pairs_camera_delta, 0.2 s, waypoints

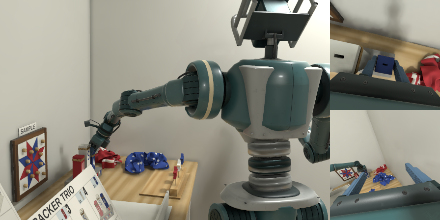R 353 -52 1676, -91 -3 42, 42 -4 91, 110. L -346 210 1601, -54 81 22, 16 -16 97, 46. Base. Camera 582, 3 -99 -17

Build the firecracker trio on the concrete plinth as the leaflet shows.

R: position x=+0 y=+0 z=+0 | L: position x=+0 y=+0 z=+0 rotation rx=-0.1 ry=+0.0 rz=+0.1 grip=+3 | base forward=+0 left=+0 turn_left=+0.0
